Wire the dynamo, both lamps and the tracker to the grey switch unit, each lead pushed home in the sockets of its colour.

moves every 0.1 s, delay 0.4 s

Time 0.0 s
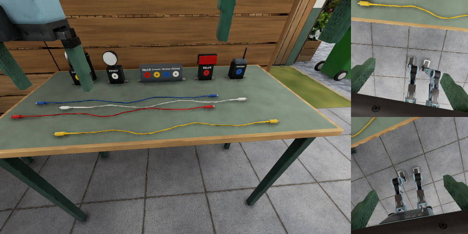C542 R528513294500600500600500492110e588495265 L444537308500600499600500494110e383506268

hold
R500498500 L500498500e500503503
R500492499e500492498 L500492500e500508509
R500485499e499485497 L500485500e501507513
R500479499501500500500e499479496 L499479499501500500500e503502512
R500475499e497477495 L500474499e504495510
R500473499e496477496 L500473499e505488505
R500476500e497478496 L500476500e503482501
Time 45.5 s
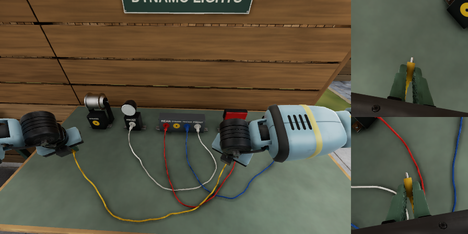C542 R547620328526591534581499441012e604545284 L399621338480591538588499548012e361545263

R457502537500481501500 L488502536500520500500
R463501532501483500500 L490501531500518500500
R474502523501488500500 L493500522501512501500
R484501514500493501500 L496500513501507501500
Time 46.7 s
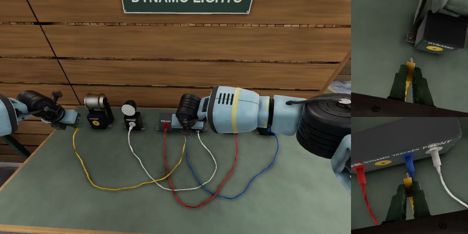C542 R511621359503591542600500493012e572550296 L390621367504590543600499493012e368546273

R482510507 L519510504
R487508507 L514509505
R492505508 L509506506
R496502509 L505502508
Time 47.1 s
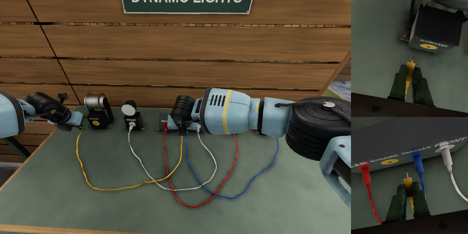C542 R506624361503591541600500493012e567552296 L395624368503591542600500493012e370546276

R499500510500500500500 L502500509
R500500509 L501500509
R501500509 L500500509
R501499509 L501500509
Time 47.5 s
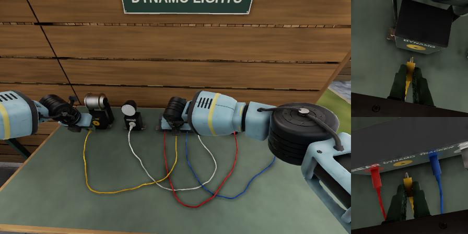C542 R501627365503591541600500493012e559556296 L400628370503591542600500493012e374547280

R500499509 L501500509
R501500511 L501499511500500500500
R501500513 L500499512
R502500514 L500499513
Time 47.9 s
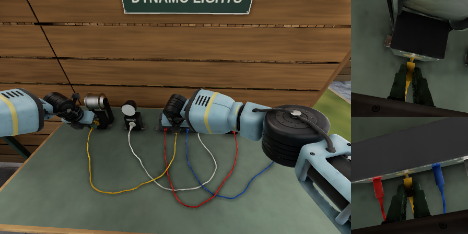C542 R502627368503591541600500494012e555557296 L401628374503591542600500493012e377548283

R501500512 L500499512
hold
hold
R501500505 L499499504
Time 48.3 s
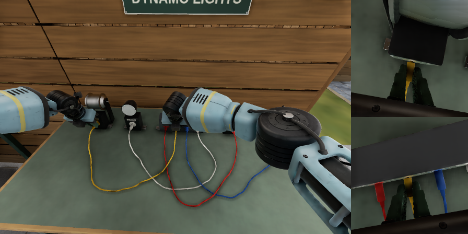C542 R501627372503592540600500493012e552558297 L401628377503592540600500493012e380549286

R501500500 L499500499
R501500499 L499500498
R501500499
hold
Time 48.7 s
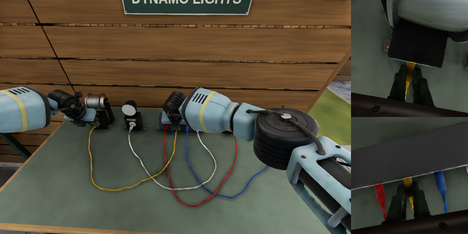C542 R501627372503592540600499493012e551558297 L401628377503592540600500493012e380549287

hold
R501500499500500500516 L499499499500500500517
hold
hold
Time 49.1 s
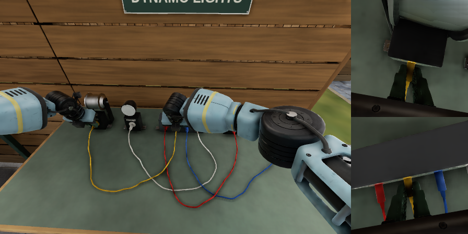C542 R501627370503591541600500494012e554557296 L401628376503591541600500493012e379549284

hold
R499496499 L500499499
R499490496 L500497499
R504482491 L500492498
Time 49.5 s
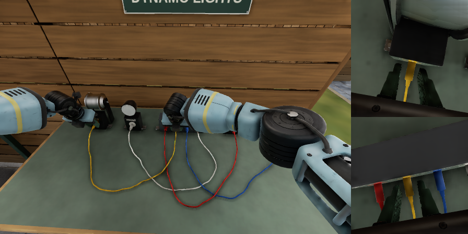C542 R502627370503591541600500494028e554557296 L401628376503591542600500493029e378549284

R510475485 L500487496
R522476480500500500540 L501482493500500501540
R537484476499500500540 L500480489500500501540
R549492473499500499540 L500481484500500500540
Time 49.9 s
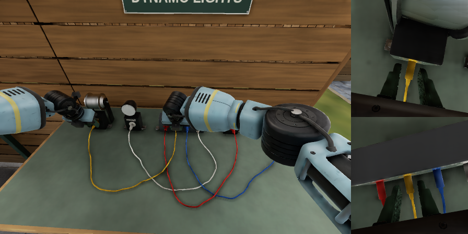C542 R502624369503591541600500494028e555556296 L401627376503591541600500493029e378548284

R554495472500500499537 L500484479500500500534e485488483
R555495471500500500500 L499488473e484490481
R556495470 L499491468
R556494470e555489472 L499492465
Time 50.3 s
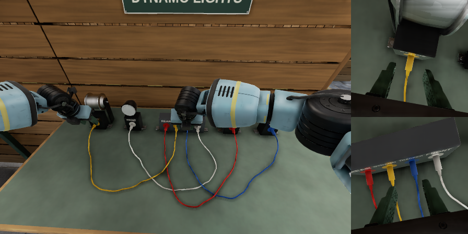C542 R513616360503591541600500494050e571548296 L401619372502591542600501493054e375545281

R556496470e553491468 L498494463
R556495471e551494464 L498493463
R556496470e549497459 L499494462
R556494471 L499493465
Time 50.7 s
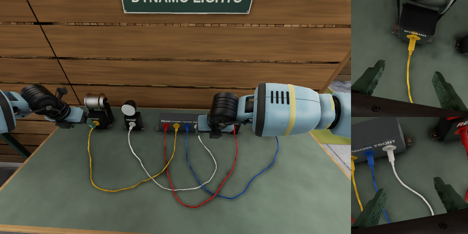C542 R536613347503591542600500494080e596543288 L400614360502591542600501493081e367541272

R556494471 L499494469
R553496472 L499496473
R547495475500500499500 L499496479
R537497480 L499498485
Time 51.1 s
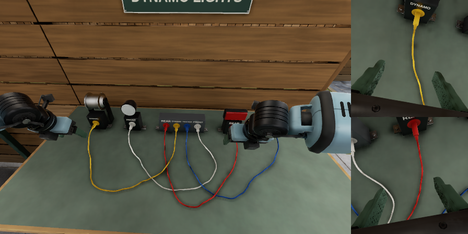C542 R560610333502591541600500494080e618541272 L400611344502591542600501493081e359542259

R525498487 L500499491
R514499494 L500499495
hold
hold
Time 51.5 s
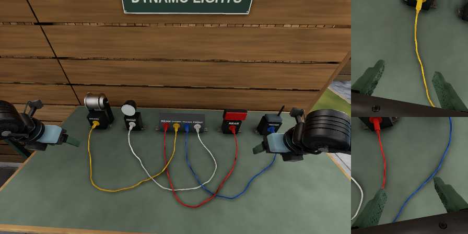C542 R581609321503591541600500494080e634542251 L399609333502591542600501493081e355545248

hold
R500500500
hold
hold
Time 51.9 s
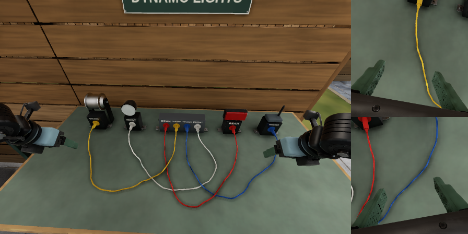C542 R586608319503591541600500494080e638544242 L399609331502591542600500493081e354545246

hold
hold
hold
hold
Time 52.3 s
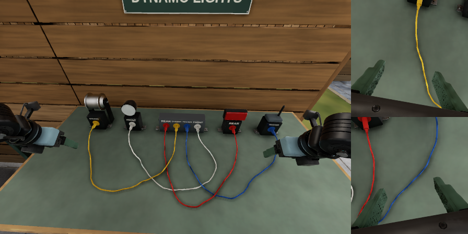C542 R586608319503591541600500494080e637544243 L399609331502591541600500493081e354545246

hold
hold
hold
hold
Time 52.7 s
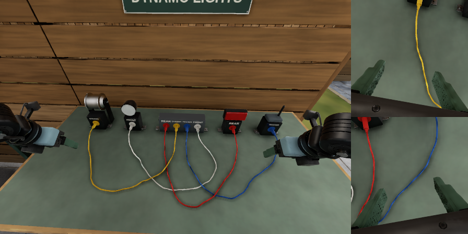C542 R586608319503591541600500494080e637544242 L399609331502591541600500493081e354545246

done
